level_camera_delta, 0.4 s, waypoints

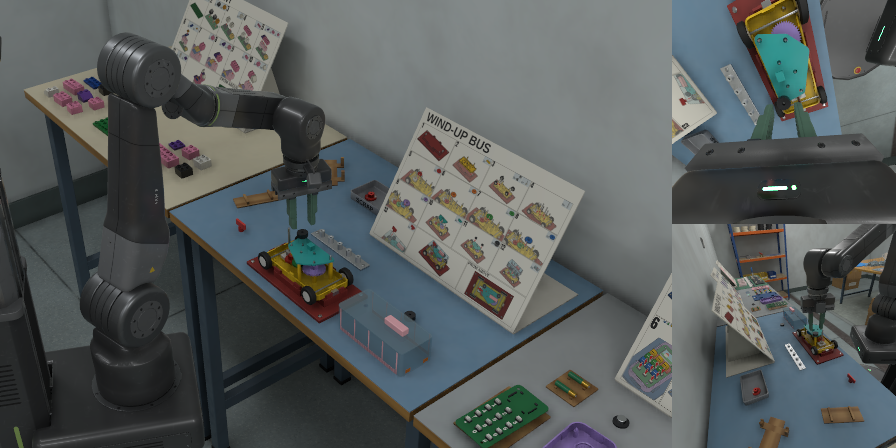R -64 1060 1554, 0 100 0, -92 0 -39, 29. Base. Camera 1980, 0 57 82, 100 0 0

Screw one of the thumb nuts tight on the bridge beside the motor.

R501500500500401500500 B500500500
